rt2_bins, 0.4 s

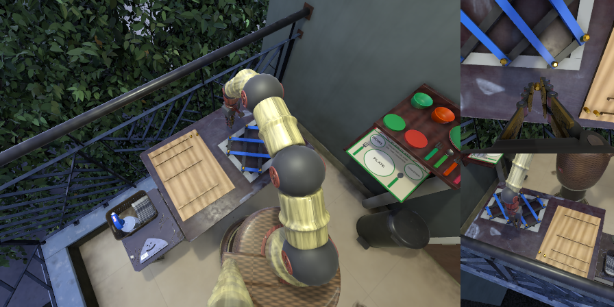R 694 264 712, 0 1 -100, -77 64 1, 14. Base. Camera 41 202 1682, 42 4 -91, 10 -99 0

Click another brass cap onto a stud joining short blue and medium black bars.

0 157 58 128 128 128 128 255 128 128 128
